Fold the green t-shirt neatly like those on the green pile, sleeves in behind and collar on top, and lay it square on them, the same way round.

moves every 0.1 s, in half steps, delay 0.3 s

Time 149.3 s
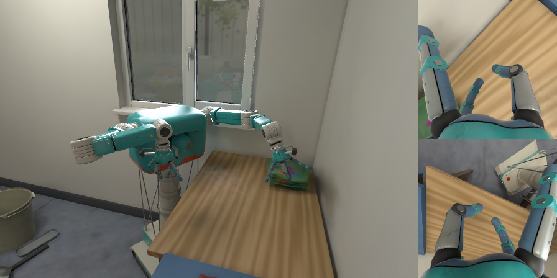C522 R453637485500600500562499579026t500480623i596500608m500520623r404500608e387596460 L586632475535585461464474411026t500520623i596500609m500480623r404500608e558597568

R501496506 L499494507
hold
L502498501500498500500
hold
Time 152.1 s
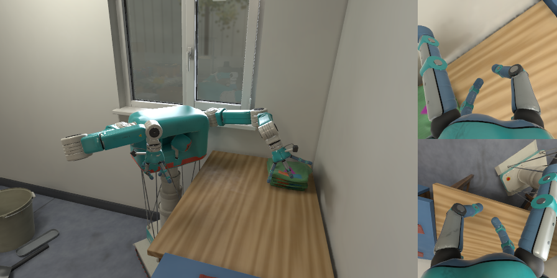C522 R446638484500600500568499573026t500480623i596500608m500520623r404500608e377596465 L593631484548581467486471405026t500520623i596500609m500480623r404500608e573594575

L535496552497478497500
L535496555497476497500
L535496558495474496500
L538496560495474496500
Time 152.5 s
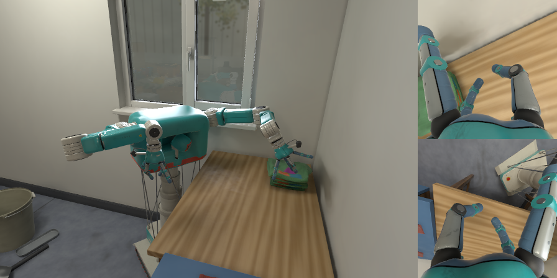C522 R446637484500600500568500573026t500480623i596500608m500520623r404500608e377596465 L600630495555579474500469405026t500520623i596500609m500480623r404500608e577593582

L540496559498474496500
L540496562498474496500
L542496563495472496500
L543496567495472496500
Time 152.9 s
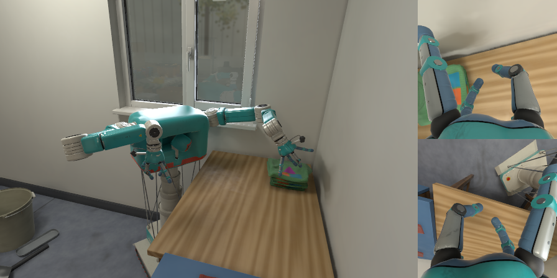C522 R446638484500600500568499573026t500480623i596500608m500520623r404500608e377596465 L607630506560578481516466407026t500520623i596500609m500480623r404500608e580593589

L543496567495472496500
L543496567495472496500
L545498568497470495500
L546498569497470495500
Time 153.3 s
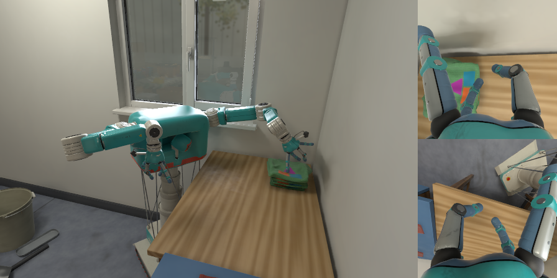C522 R446637484500600500568500573026t500480623i596500608m500520623r404500608e377596465 L617630520565575493534463414026t500520623i596500609m500480623r404500608e583593597

L548498574495468496500
L547500578495468496500
L549502582497466495500
L551502583497464495500
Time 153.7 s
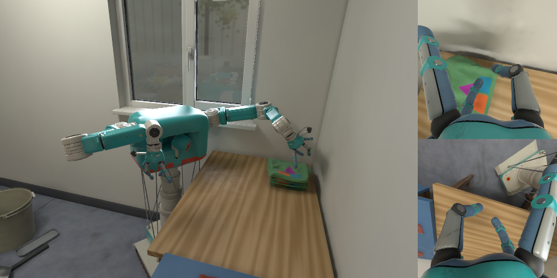C522 R446638484500600500568500573026t500480623i596500608m500520623r404500608e377596465 L627630535568573506551458424026t500520623i596500609m500480623r404500608e585593605

L547504581494466495500e502498533
L546506579494466495500e500498531
L546504577497468495500
L542508571497472495500
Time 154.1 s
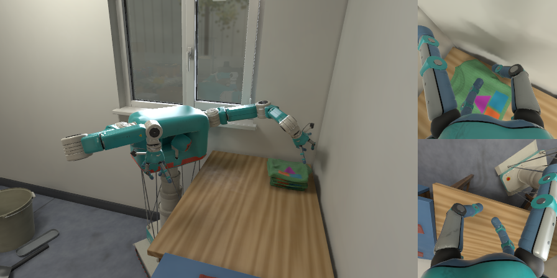C522 R446637484500600500568500573026t500480623i596500608m500520623r404500608e377596465 L638631554567571521567454442026t500520623i596500609m500480623r404500608e586594613

L537508565495474496500
L531508560497478497500
L526508550497482497500
L522508542498486496500
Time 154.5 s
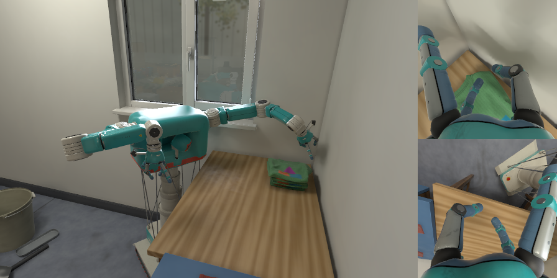C522 R446638484500600500568500573026t500480623i596500608m500520623r404500608e377596465 L649633570563570534577450461026t500520623i596500609m500480623r404500608e586594619

L519508534500490497500
L515508526500494500500
L510510519500496500500
L506510515
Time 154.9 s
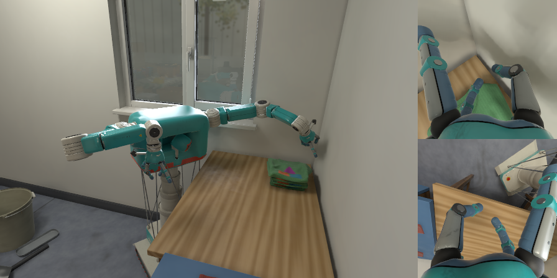C522 R446637484500600500568500573026t500480623i596500608m500520623r404500608e377596465 L655635582559569542581447474026t500520623i596500609m500480623r404500608e586596622

L505512512
L505514509
L505516509
L504516508
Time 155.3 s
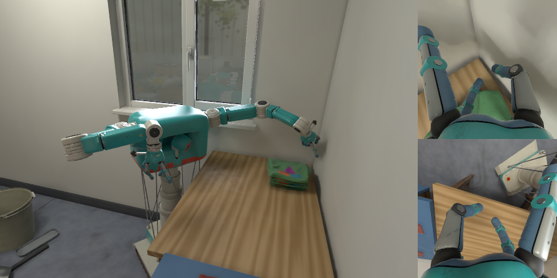C522 R446638484500600500568500573026t500480623i596500608m500520623r404500608e377596465 L658638586557569544582447477026t500520623i596500609m500480623r404500608e586597623

L502516507
L501516506
L501514506
L502514504
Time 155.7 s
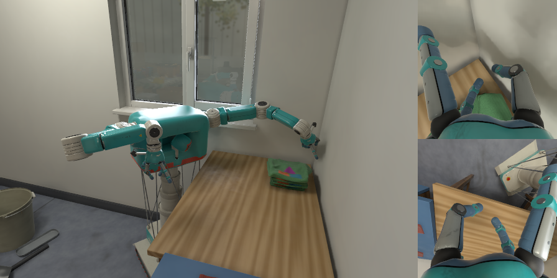C522 R446637484500600500568500573026t500480623i596500608m500520623r404500608e377596465 L659642588557569544582447477026t500520623i596500609m500480623r404500608e586598624

L502514504
L500512503
L500512503
L500510503
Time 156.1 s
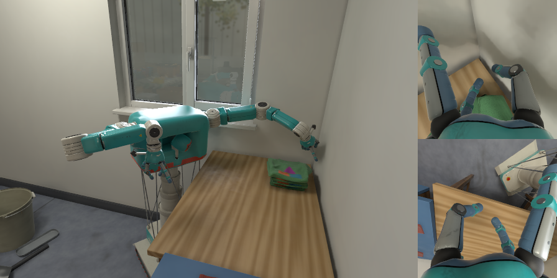C522 R446637484500600500568500573026t500480623i596500608m500520623r404500608e377596465 L659646589557569544582447477026t500520623i596500609m500480623r404500608e586600624

L500510503
L499510502
hold
hold
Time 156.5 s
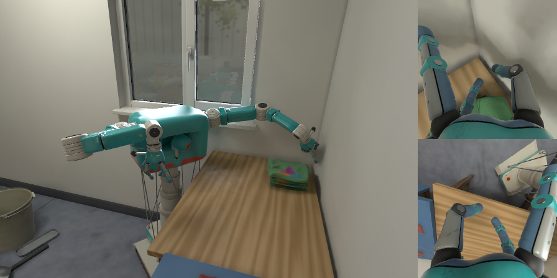C522 R446637484500600500568500573026t500480623i596500608m500520623r404500608e377596465 L660649589557569544582447477026t500520623i596500609m500480623r404500608e587601624

hold
L499502502
L500506503
L500506503
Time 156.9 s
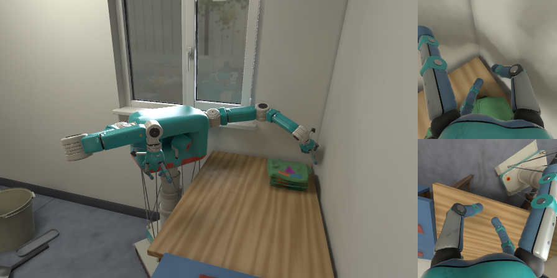C522 R446637484500600500568500573026t500480623i596500608m500520623r404500608e377596465 L660651589557569544582447477026t500520623i596500609m500480623r404500608e587601624

L499506502
L499506502
L499508502
L499508502
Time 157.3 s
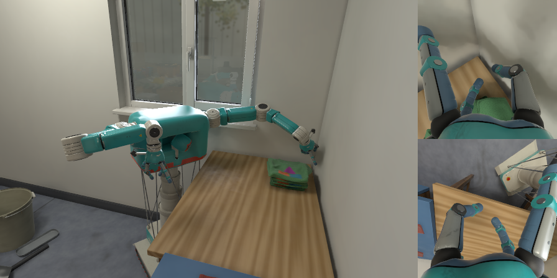C522 R446637484500600500568500573026t500480623i596500608m500520623r404500608e377596465 L660653590557569544582447477026t500520623i596500609m500480623r404500608e587602624

L499510502
L500510503
L500510503
L499510502
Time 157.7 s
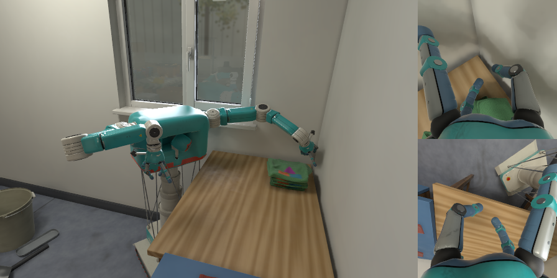C522 R446637484500600500568500573026t500480623i596500608m500520623r404500608e377596465 L660655590557569544582447477026t500520623i596500609m500480623r404500608e587603624

L499512502
L499512502
L500510503
L499510502
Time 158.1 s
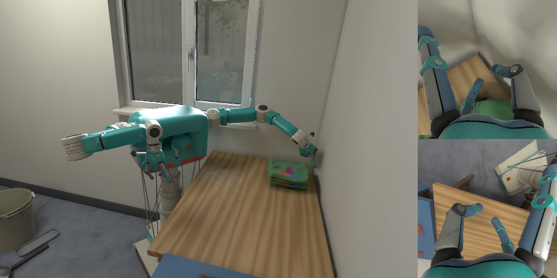C522 R446637484500600500568500573026t500480623i596500608m500520623r404500608e377596465 L660658590557569544582447477026t500520623i596500609m500480623r404500608e587604624

L499512502
L499512502
L499510502499500502500
L496506502500500503500
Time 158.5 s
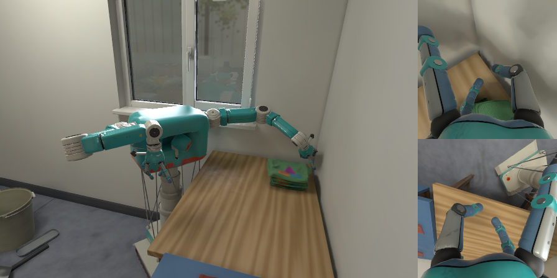C522 R446637484500600500568500573026t500480623i596500608m500520623r404500608e377596465 L660661590557569544582447477026t500520623i596500609m500480623r404500608e587606623

L494502501
L493500502502500504500
L492496504502500507500
L490492502501500508500
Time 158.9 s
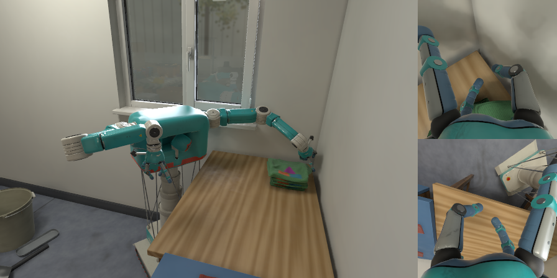C522 R446637484500600500568500573026t500480623i596500608m500520623r404500608e377596465 L659664590556570544582448477026t500520623i596500609m500480623r404500608e587606623

L487492503501500508500
L487492503502500507500
L489492504504500508500
L491490505502500510500
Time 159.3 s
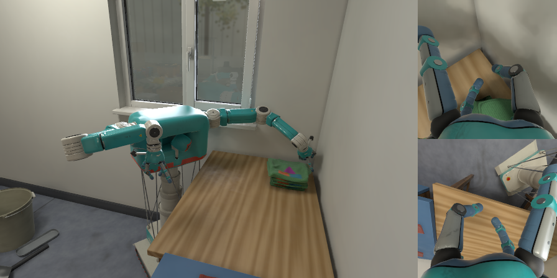C522 R446637484500600500568500573026t500480623i596500608m500520623r404500608e377596465 L658664590553572544584452476026t500520623i596500609m500480623r404500608e587606623

L492488504502500510500
L490488502502500510500
L490490502502500507500
L492490504502500507500
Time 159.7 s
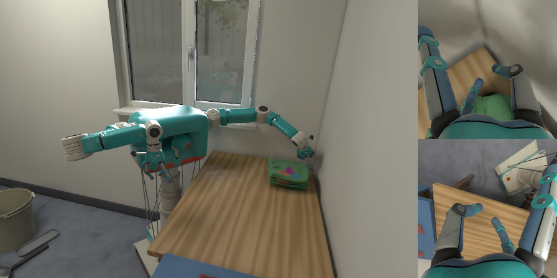C522 R446637484500600500568500573026t500480623i596500608m500520623r404500608e377596465 L655662591548575546588459475026t500520623i596500609m500480623r404500608e587605623

L492488504501500508500
L493490502501500508500
L493492502502500507500
L493492502502500507500
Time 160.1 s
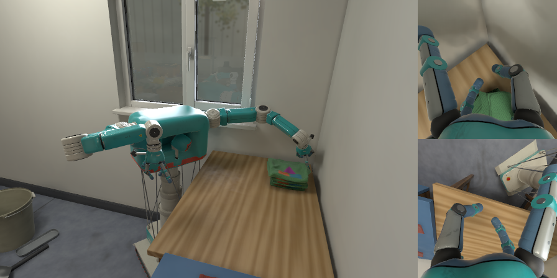C522 R446637484500600500568500573026t500480623i596500608m500520623r404500608e377596465 L653661591544576547590464474026t500520623i596500609m500480623r404500608e587604623

L493494502502500507500
L493494502503500505500
L493494502502500504500
L493496502501500506500
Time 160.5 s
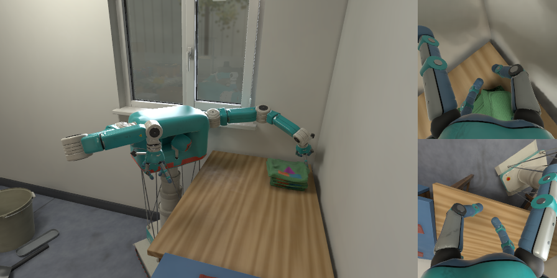C522 R446637484500600500568500573026t500480623i596500608m500520623r404500608e377596465 L652659592540578548592470474026t500520623i596500609m500480623r404500608e587604623

L495496503501500506500
L496494502502502504500
L494494501
L494496501500500503500
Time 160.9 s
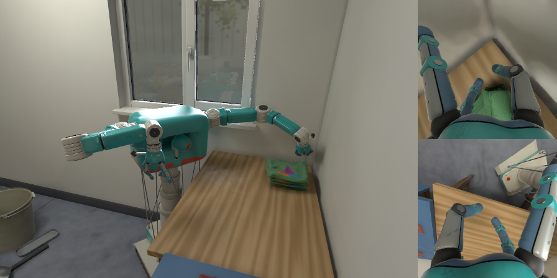C522 R446637484500600500568500573026t500480623i596500608m500520623r404500608e377596465 L651659592536579549593474474026t500520623i596500609m500480623r404500608e587604622

hold
L496496502500500503500
L496496502502500504500
hold
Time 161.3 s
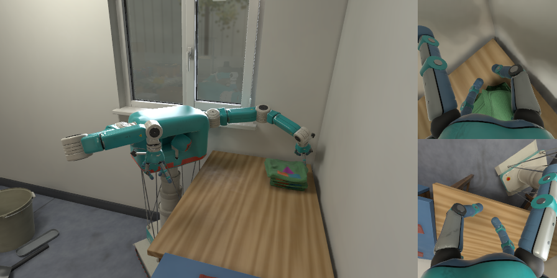C522 R446637484500600500568500573026t500480623i596500608m500520623r404500608e377596465 L650658592534580550593476474026t500520623i596500609m500480623r404500608e587603622

L497496500500502503500
hold
L497496503500500500500
hold
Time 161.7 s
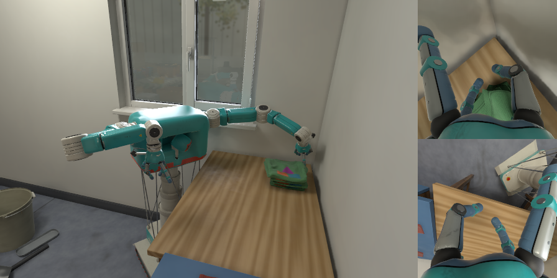C522 R446637484500600500568500573026t500480623i596500608m500520623r404500608e377596465 L649658592533580551594478474026t500520623i596500609m500480623r404500609e587604621

L499498502
hold
hold
hold
L500498500
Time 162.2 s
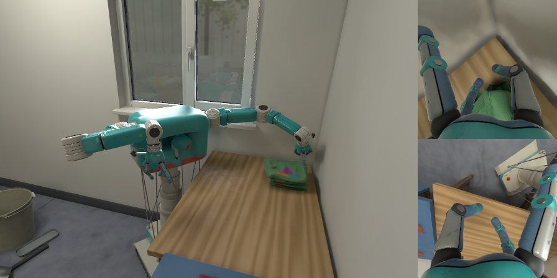C522 R446637484500600500568500573026t500480623i596500608m500520623r404500608e377596465 L649658592532580551594479474026t500520623i596500609m500480623r404500609e587603621

hold
L499498502
Lr499500499
hold
hold
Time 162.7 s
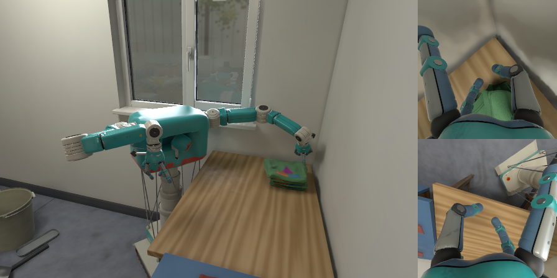C522 R446637484500600500568500573026t500480623i596500608m500520623r404500608e377596465 L649658592532580550594479473026t500520623i596500609m500480623r404500609e587604621

L500498503
hold
L502498504
L503498505
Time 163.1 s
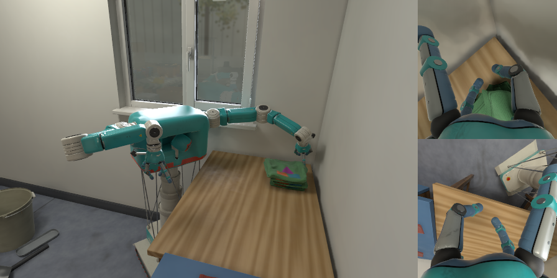C522 R446637484500600500568500573026t500480623i596500608m500520623r404500608e377596465 L649658592532580550594479473026t500520623i596500609m500480623r404500608e587604621

L503496505
L502496507500500497500
L504496508r500500501
L506498508498500496500
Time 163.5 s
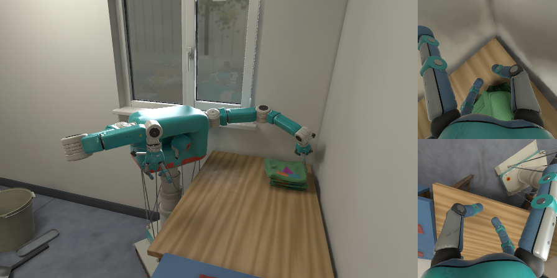C522 R446637484500600500568500573026t500480623i596500608m500520623r404500608e377596465 L650658593532580550594479473026t500520623i596500609m500480623r403500608e587604621

L506496508498500496500
L508494509499500494500
L510488513498500490500
L510482513496500489500
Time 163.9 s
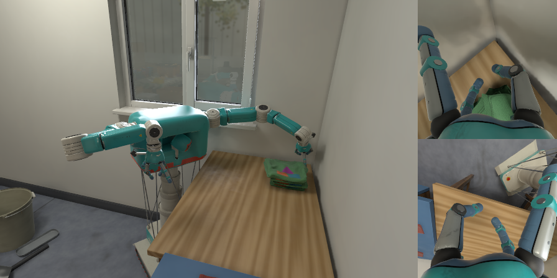C522 R446637484500600500568500573026t500480623i596500608m500520623r404500608e377596465 L651658594534580550593476474026t500520623i596500609m500480623r404500609e587603623

L510478510496502489500
L505476507496502492500
L499474502494500495500e497480510
L496472499493500496500e495480512
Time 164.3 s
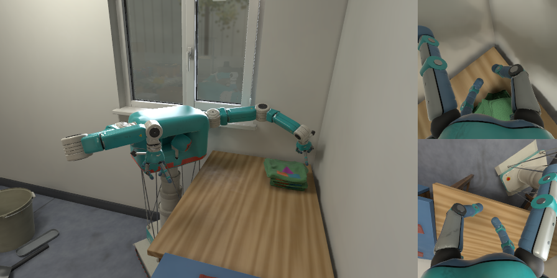C522 R446637484500600500568500573026t500480623i596500608m500520623r404500608e377596465 L654656596540578548592470474026t500520623i596500609m500480623r405500610e587602625

L493470496491502498500
L491470495492504501500
L489470494490504502500
L488472493492504504500
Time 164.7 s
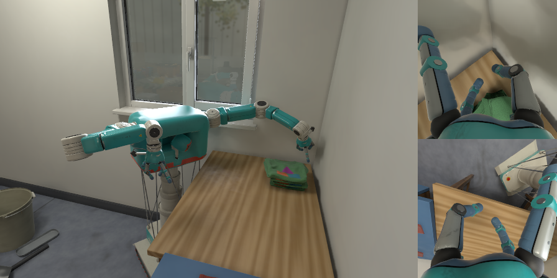C522 R446638484500600500568500573026t500480623i596500608m500520623r404500608e377596465 L654651596543578545590465475026t500520623i596500609m500480623r405500610e586599628

L489474494492504504500
L491478492493502502500
L491480498493502502500
L490482500495502503500
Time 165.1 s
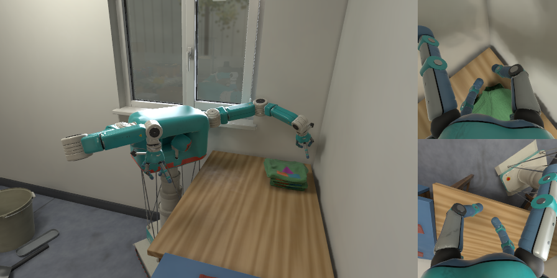C522 R446638484500600501568499573026t500480623i596500608m500520623r404500608e377596465 L651644594543582537590465474026t500520623i596500609m500480623r405500610e585595632

L493482505495500503500
L495486506
L497492510497500500500
hold
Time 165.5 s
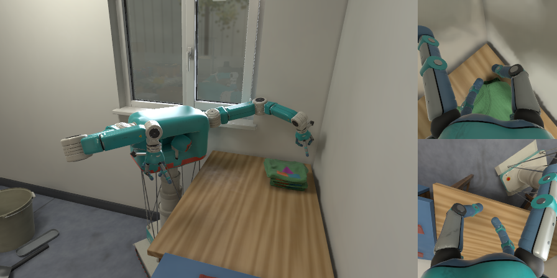C522 R446638483500600501568499573026t500480623i596500608m500520623r404500608e377596465 L649641592542584534590466474026t500520623i596500609m500480623r405500610e584594633

hold
hold
L500496510
L499494504
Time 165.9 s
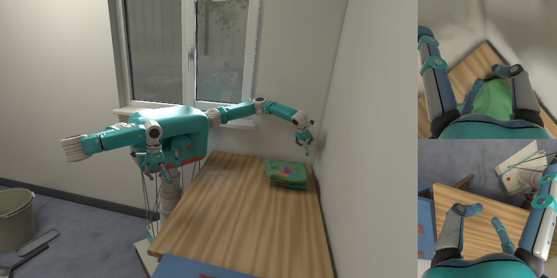C522 R446638483500600501568499573026t500480623i596500608m500520623r404500608e377596465 L649640591542585532590466474026t500520623i596500609m500480623r405500610e584594634

L500496497
L500498487
L498496475
L494492466
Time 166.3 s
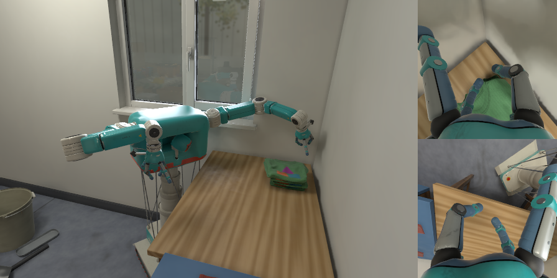C522 R446637484500600500568499573026t500480623i596500608m500520623r404500608e377596465 L649640590542585532590465474026t500520623i596500609m500480623r405500610e584594633

L491492464
L490492458
L487490450500502500500
L482490443500504500500
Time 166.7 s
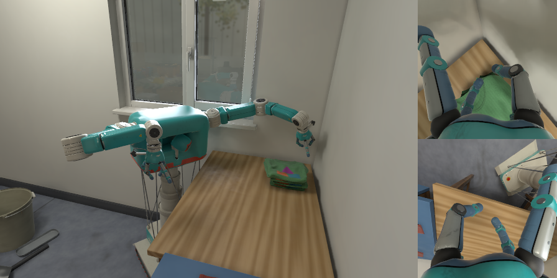C522 R446638484500600500568500573026t500480623i596500608m500520623r404500608e377596465 L648639585541585532590466474026t500520623i596500609m500480623r405500610e585595629

L479490441500508500500
L479490441500512500500
L479490441500514500500
L477490442500514500500
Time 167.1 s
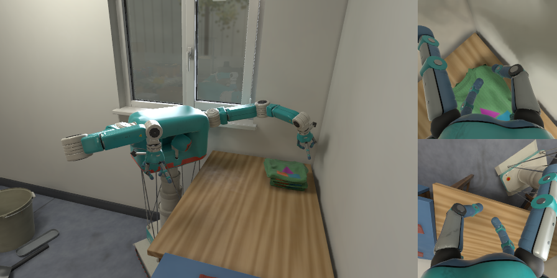C522 R446638484500600500568500573026t500480623i596500608m500520623r404500608e377596465 L645638573542585531590466472026t500520623i596500609m500480623r405500610e586595620

L477490450500514500500
L477492455500516500500
L482494462498514499500
L484492469498510499500
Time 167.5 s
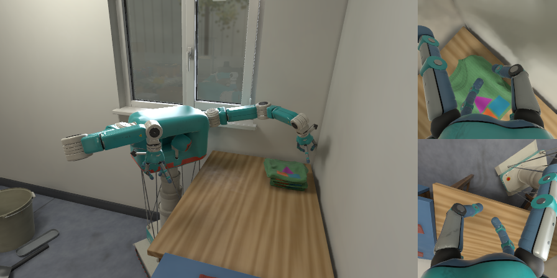C522 R446638484500600500568500573026t500480623i596500608m500520623r404500608e377596465 L640636558545585526586466462026t500520623i596500609m500480623r405500610e586595611

L486494473500508500500
L488494480500508500500
L495496491
hold
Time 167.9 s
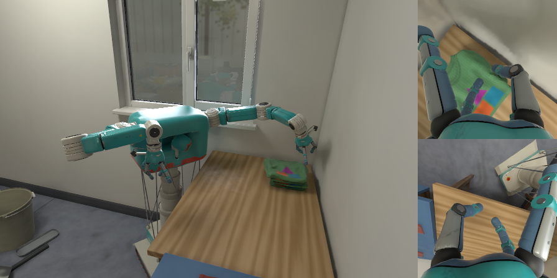C522 R446637484500600500568500573026t500480623i596500608m500520623r404500608e377596465 L637635551548585522582465455026t500520623i596500609m500480623r405500610e585595608

hold
Le499494502
Le496478499
Le493470499
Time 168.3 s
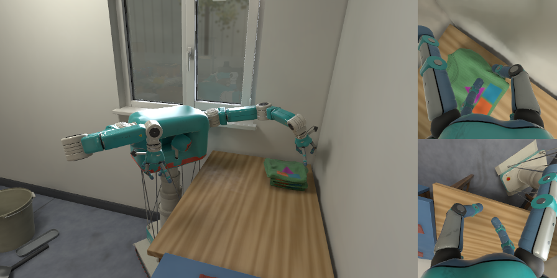C522 R446637484500600500568500573026t500480623i596500608m500520623r404500608e377596465 L636635549548585521581465453026t500520623i596500609m500480623r405500610e585595606

Le491468498
L499496502e490466497
Le490468497
Le489470494
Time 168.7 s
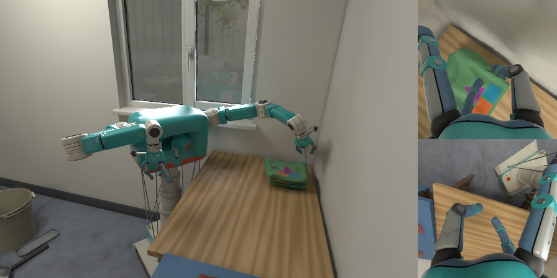C522 R446638484500600500568500573026t500480623i596500608m500520623r404500608e377596465 L636635549548585521581465453026t500520623i595500609m500480623r405500610e584591606

Le488470493
Le485468493
Le485468490
Le485470487
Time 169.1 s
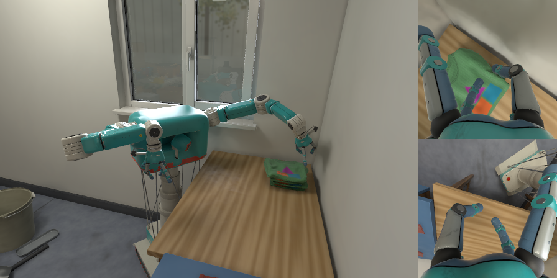C522 R446638484500600500568500573026t500480623i596500608m500520623r404500608e377596465 L636635549548585521581466453026t500520623i595500609m500480623r405500610e581583604

Le483470486
Le481470485
L499494502e480470483
Le480472481
